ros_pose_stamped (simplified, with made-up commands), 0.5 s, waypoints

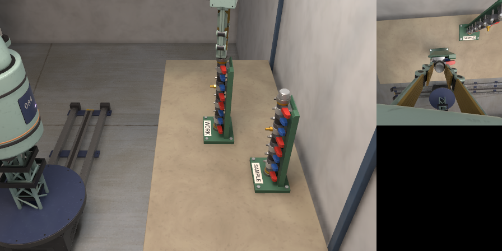R 878 0 377, 0 0 -100, -20 -98 0, 39. Base. Camera 777 -1170 977, -1 78 -63, 100 1 -1
pose: {position: {x: 0.8784, y: 0.0005, z: 0.3767}, orientation: {x: 0.995, y: -0.100, z: -0.001, w: 0.000}}
gripper: {position: 0.0387}
base: {forward: 0.0000, left: 0.0000, turn_left: 0.000}

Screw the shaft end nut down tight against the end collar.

pose: {position: {x: 0.8784, y: 0.0005, z: 0.3765}, orientation: {x: 0.995, y: -0.104, z: -0.001, w: 0.000}}
gripper: {position: 0.0254}
base: {forward: 0.0000, left: -0.0001, turn_left: 0.000}
